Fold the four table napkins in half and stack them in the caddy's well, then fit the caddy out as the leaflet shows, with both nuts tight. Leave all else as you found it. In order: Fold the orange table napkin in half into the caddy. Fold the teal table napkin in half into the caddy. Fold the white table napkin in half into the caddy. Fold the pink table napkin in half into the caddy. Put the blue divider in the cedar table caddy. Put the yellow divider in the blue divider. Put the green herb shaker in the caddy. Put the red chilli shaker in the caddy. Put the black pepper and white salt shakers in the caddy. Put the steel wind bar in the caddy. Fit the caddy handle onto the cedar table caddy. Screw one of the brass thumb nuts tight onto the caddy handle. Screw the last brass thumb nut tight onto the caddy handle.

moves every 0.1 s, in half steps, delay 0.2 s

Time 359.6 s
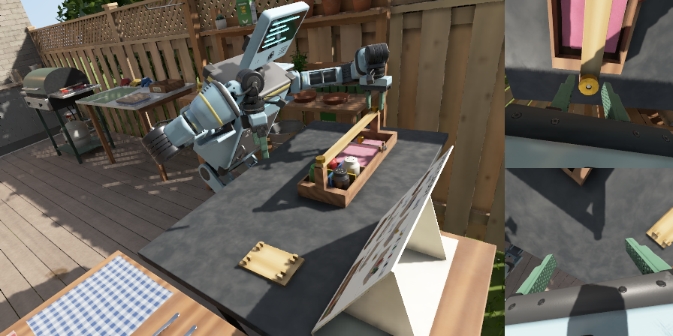C528 R489606472500600500520500402110e420581455 L607617558499600500418499558042e603597627

L498500499501398498500
L498500499501398498500
L500500500500400500500
L502500501500428500500
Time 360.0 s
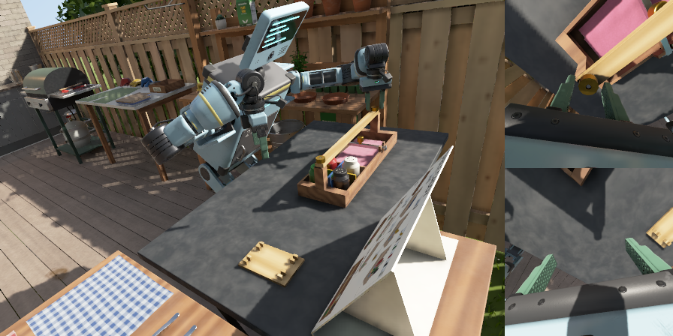C528 R489606472500600500520500402110e420581455 L606618558500600500401500487042e603597627

L502500501500468500500
hold
hold
hold
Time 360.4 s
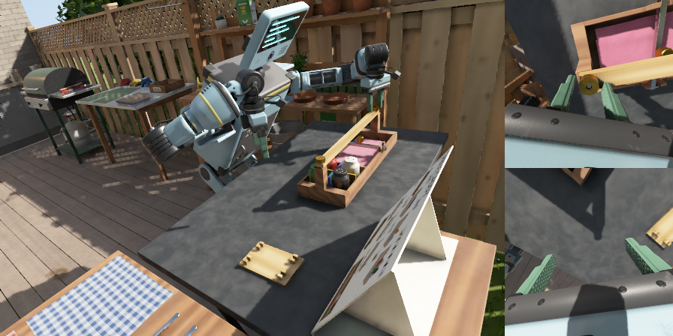C528 R489606472500600500520500402110e420581455 L607617558500600499410500456042e603597628

L500500500500500500497
L500500500500500500497
L500500500500500500497
hold
L500500500500500500497
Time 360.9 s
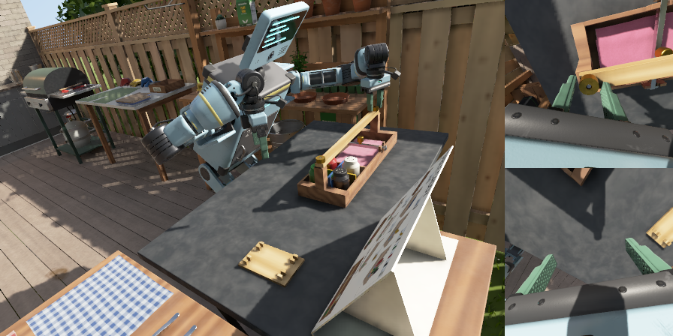C528 R489606472500600500520500402110e420581455 L607618558500600499410500456036e603597628

hold
L500500500500502500497
hold
L500500500500500500497
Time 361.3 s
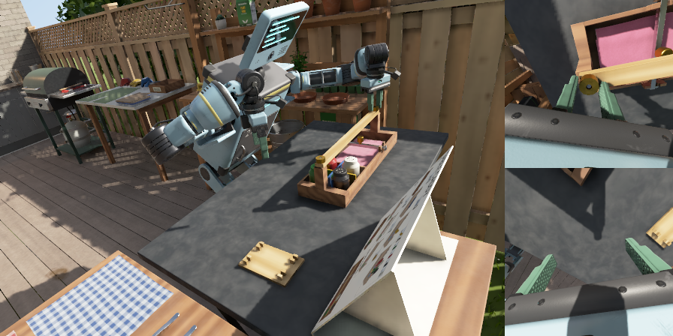C528 R489606472500600500520500402110e420581455 L607618558500600499410499456030e603597628

hold
L500500500500500500497
hold
L500500500500500500497
L500500500500500500497
L500500500500500500497
L500500500500500500497
L500500500500500500497
L500500500500500500497
L500500500500500500497
L500500500500500500497
L500500500500510500497
L500500500500540500497
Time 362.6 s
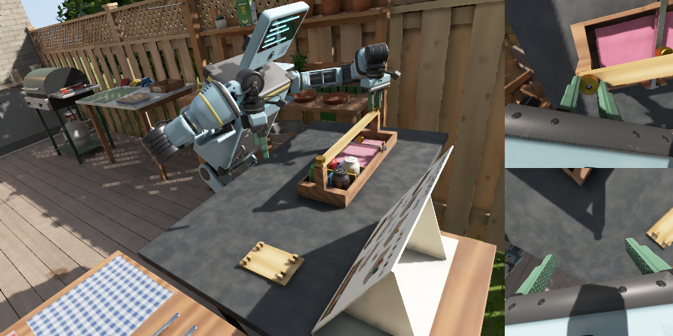C528 R489606472500600500520500402110e420581455 L607618558500600499410500456027e603597628

L500500500499566502497
L500500500499578502497
L500500500500582500500
L500500500500582500500
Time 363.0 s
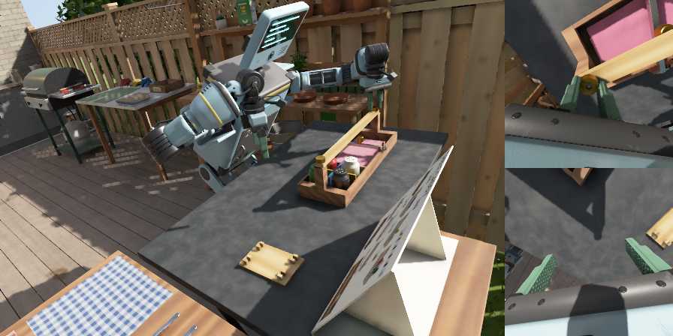C528 R489606472500600500520500402110e420581455 L607618558499600500400499496027e603597627

L500500500500580500500
L500500500499580502500
L500500500499580502500
L500500500499582502500
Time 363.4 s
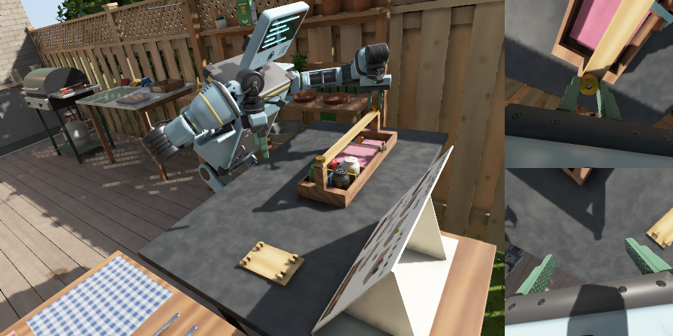C528 R489606472500600500520500402110e420581455 L607618558500600500415500553027e603597627

L500500500500580500500
L500500500500580500500
L500500500502580501500
L500500500502582501500
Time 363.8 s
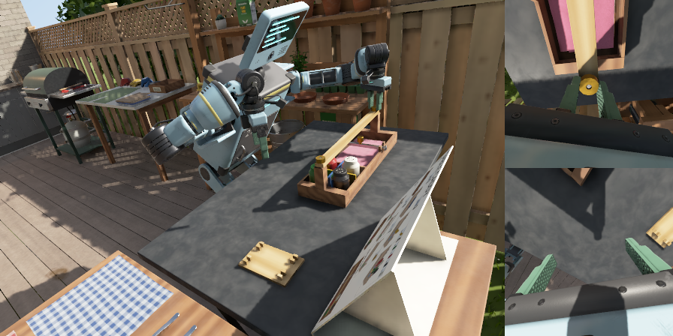C528 R489606472500600500520500402110e420581455 L607618558500600500459500591027e603597627

L500500500499580502500
L500500500499582502500
L500500500500580500500
L501500498500580500500
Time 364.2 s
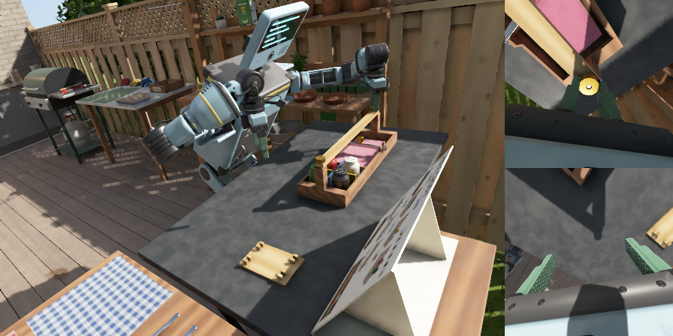C528 R489606472500600500520500402110e420581455 L607618558500600501518499598028e603596627

L501500498500580500500
L500500500500582500500
L500500500500580500500
L500500500499570502500
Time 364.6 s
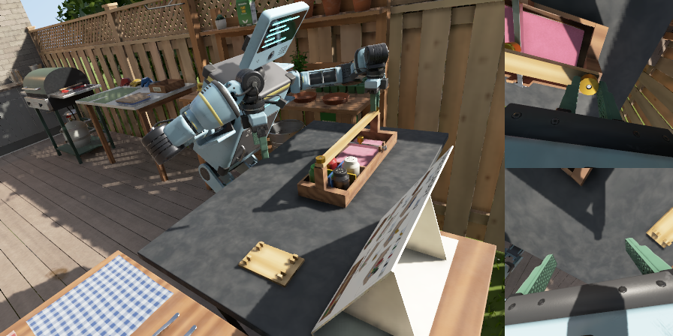C528 R489606472500600500520500402110e420581455 L607618558501600501565499576027e603596627

L500500500499542502500
hold
L500500500500502500500
hold
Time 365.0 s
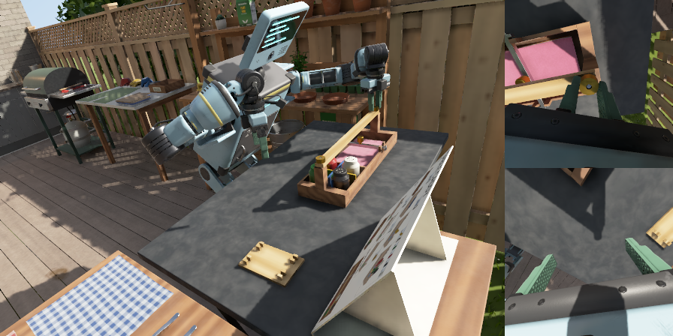C528 R489606472500600500520500402110e420581455 L607618558501600501590499544027e603597627

L500500500500500500515
hold
hold
hold
hold
